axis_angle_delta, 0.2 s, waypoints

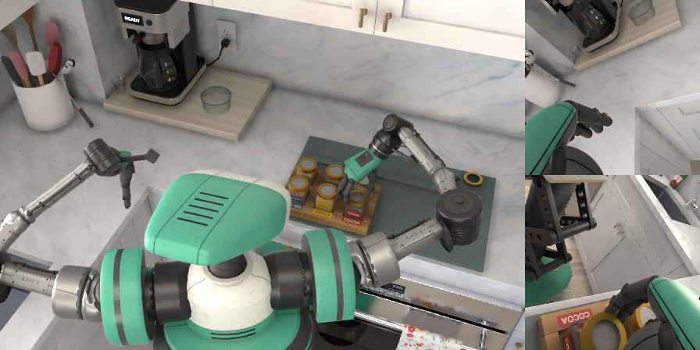R 405 -362 95, -1 1 -100, -28 96 1, 48, tips 15 15 124, 24 79 126, 7 78 125, -10 42 58, -21 41 53. L 392 228 221, 0 0 -100, -100 0 0, 96, tips 15 12 123, 21 -106 124, 4 -106 125, -13 -107 122, -28 -104 102. Base. Camera -659 -8 1258, 71 -7 -70, -11 -99 -2

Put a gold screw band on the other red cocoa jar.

right position: 0.0 0.0 -0.1; rotation: 0.02 0.01 -1.00 27.5; gripper: 3.3; thumb: 0.1 0.9 -0.1; index: 0.0 -0.5 -0.1; middle: 0.0 -0.3 -0.1; ring: -0.1 0.0 -0.1; little: 0.0 0.1 0.0
left position: 0.0 0.0 0.0; rotation: 0.64 -0.76 0.10 0.1
base: 0.0 0.0 0.0
